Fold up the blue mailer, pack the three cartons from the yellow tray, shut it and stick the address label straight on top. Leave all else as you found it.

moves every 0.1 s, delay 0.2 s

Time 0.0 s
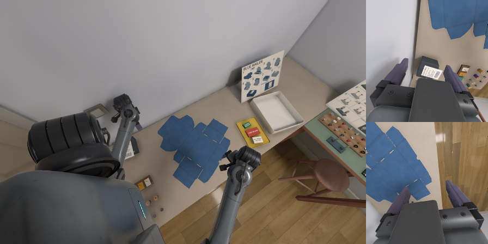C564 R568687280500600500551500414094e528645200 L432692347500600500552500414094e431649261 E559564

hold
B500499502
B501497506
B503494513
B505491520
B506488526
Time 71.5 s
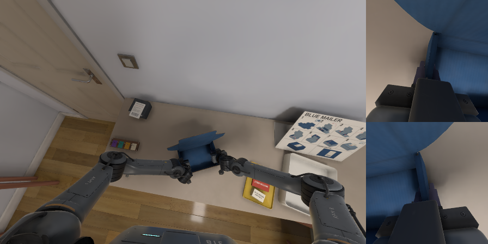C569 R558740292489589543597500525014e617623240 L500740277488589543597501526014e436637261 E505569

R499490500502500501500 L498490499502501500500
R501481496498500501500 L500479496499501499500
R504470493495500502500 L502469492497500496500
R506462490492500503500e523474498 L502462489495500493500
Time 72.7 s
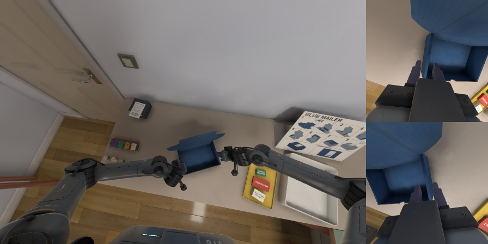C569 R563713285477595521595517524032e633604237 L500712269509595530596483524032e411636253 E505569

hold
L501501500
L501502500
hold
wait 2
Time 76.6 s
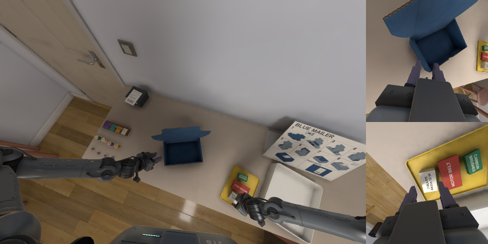C569 R585728219500600500567500574057e641601217 L468701278548582533578477442032e375598258 E505569

L479493508505516497500e486485483
L481493510505516498497e490489486
L486494514506516498497
L492494520506516497500
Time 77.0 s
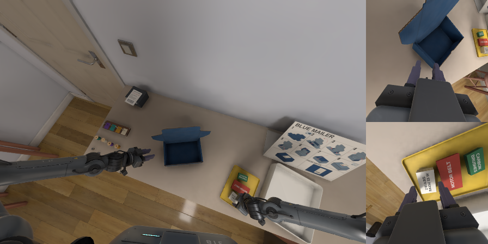C569 R587730219500600500566500575057e640602217 L459698282558577527561481423032e368590251 E505569

L495495523506516497500
L497496525506516498500
L498496526506516498500
L498496526505516498500
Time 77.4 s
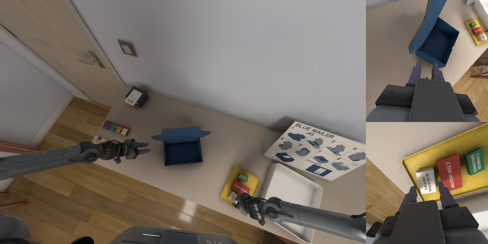C569 R587730219500600500566500575057e640602217 L455695291567572518539487409029e367587251 E505569

L498496525505516498500
L498495524505515498500
L498497515504509499500
hold
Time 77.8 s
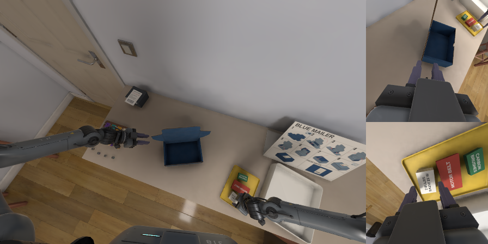C569 R587730219500600500566500575057e640602217 L454693302572569507515494401029e371587258 E505569

L500501499500500500500
hold
R500501501
R499507501
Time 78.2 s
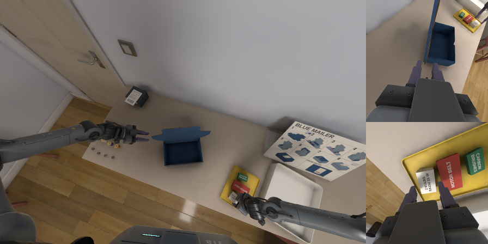C569 R587730219500600500566500575057e640602217 L454693305573568505510496401029e373586261 E505569

R498513501
R498516501
R499517500
R500517500
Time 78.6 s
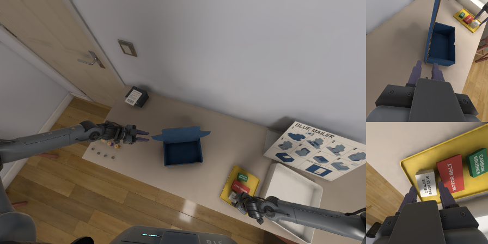C569 R586734219500600500566500575057e639604218 L454693305573568505510496401029e373587261 E505569

R500516500
R500510500
hold
hold
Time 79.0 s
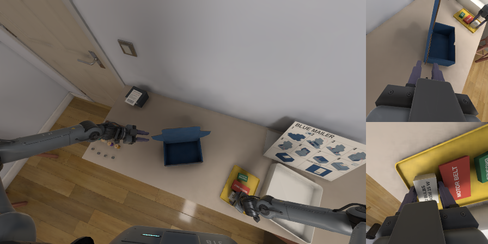C569 R586741219500600500566500575057e636610219 L454693305573568505510496401029e373587261 E505569

R500499500500500500496
hold
hold
R500500500500500500496
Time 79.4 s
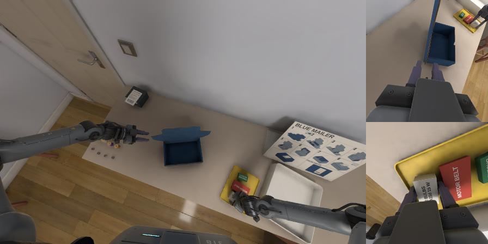C569 R586741219500600500566500575056e635610220 L454693305573568505510496401029e373587261 E505569

hold
R500500500500500500496
hold
hold
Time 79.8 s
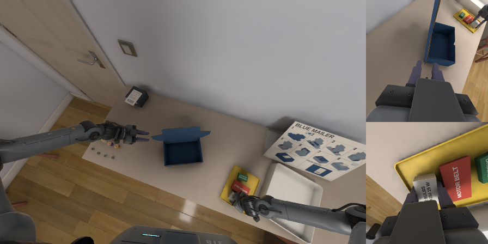C569 R586741219500600500566500575047e635610220 L454693305573568505510496401029e373587261 E505569

hold
R500500500500500500496
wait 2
R499483501
R497466505500498500500
R491466516500494500500
R481475527500490500500e500493516 L500500500
